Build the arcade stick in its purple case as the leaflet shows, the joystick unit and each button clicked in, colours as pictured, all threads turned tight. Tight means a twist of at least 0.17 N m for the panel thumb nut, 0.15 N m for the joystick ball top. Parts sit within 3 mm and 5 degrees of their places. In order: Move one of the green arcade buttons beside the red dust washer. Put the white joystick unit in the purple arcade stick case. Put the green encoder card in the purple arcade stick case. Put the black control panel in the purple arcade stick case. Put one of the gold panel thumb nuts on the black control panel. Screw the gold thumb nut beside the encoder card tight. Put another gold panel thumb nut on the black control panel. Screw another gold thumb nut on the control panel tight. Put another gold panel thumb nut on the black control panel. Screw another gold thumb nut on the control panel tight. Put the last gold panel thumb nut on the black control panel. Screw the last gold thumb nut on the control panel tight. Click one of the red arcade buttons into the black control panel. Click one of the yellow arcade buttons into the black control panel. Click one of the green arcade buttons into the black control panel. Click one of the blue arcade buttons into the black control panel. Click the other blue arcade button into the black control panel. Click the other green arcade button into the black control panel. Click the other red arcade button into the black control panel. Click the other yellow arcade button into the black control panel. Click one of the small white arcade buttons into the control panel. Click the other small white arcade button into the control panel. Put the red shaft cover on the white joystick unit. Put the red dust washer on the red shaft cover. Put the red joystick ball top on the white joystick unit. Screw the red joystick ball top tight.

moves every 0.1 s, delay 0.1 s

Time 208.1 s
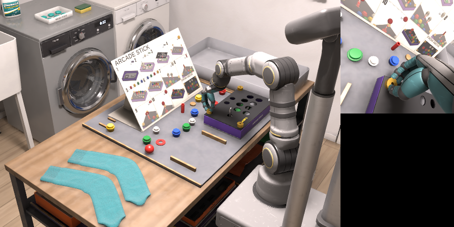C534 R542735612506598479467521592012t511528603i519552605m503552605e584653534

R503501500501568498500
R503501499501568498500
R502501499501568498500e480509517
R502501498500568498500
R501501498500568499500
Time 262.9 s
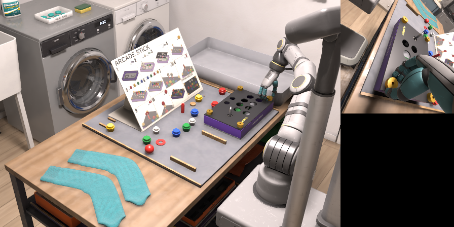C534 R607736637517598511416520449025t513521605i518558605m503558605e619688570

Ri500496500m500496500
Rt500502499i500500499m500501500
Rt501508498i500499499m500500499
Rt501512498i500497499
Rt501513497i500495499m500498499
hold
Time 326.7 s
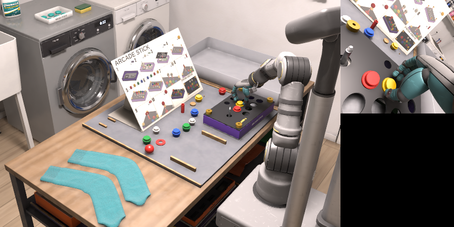C534 R573732628498600504432496573033t513517605i518562605m503562605e596654539

R458485478499502500500t500497500
R447494474499502499500
R444498472499503499500
R444500472499503500500
R445502472498502500500
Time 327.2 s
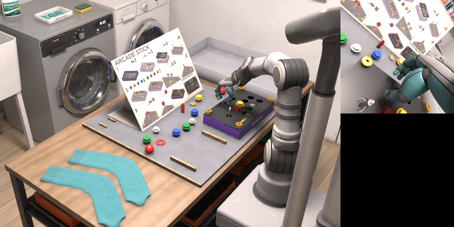C534 R552729617499600503434498575037t513515605i518564605m503564605e591651529

R445503473498502500500
R445506473498502500500
R445508473499503500500
R447510474499503500500
R455511478
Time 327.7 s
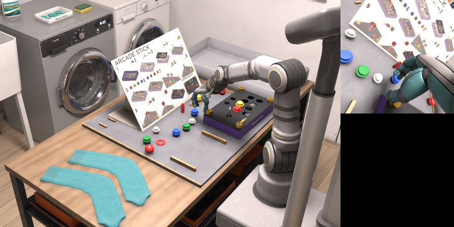C534 R528732605500600501437500577037t513515605i518564605m503564605e587651528

R466510483
R481507491
hold
R498501500500501500500
hold
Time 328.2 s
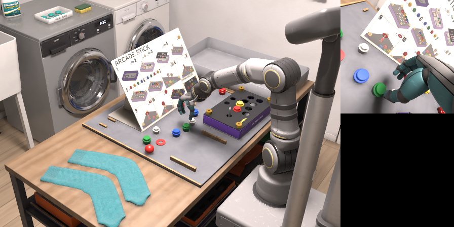C534 R519735600500600500438500578037t513515605i518564605m503564605e585652530

hold
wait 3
R501500501
hold
R501500501
hold
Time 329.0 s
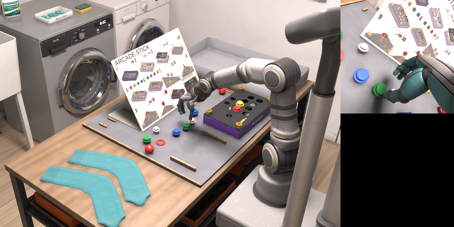C534 R519735600500600500438500578037t513515605i518564605m503564605e585652530

hold
R500504501
R500509501
R501516501
R501520501
R501521500
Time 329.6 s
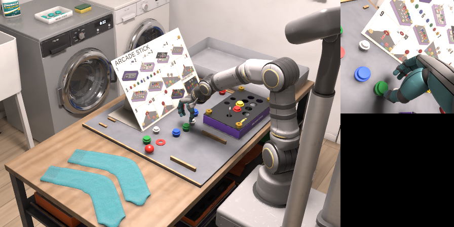C534 R520739600500600500438500578037t513515605i518564605m503564605e584652532

R500518500
R500514501
R500511500
R500508500
hold
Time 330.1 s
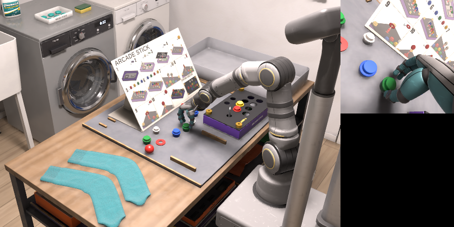C534 R520746600500600500438500578037t513515605i518564605m503564605e582654535

hold
Rt500504500i500498500m500497500
Rt500506500i500496500m500495500
R500499501m500495500
Rt500505500i500496500m500495500
Rt500504500i500496500m500495500
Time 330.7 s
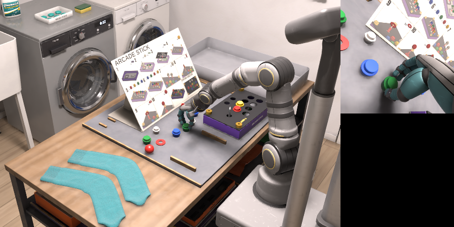C534 R520746600500600500438500578027t513520605i518560605m504559605e582654535

Rt500504500m500495500
Rt500504500i500497501m500495500
Rt500499500i500497501m500500499
Ri500496500m500500499
R500501500499500500500i500493500
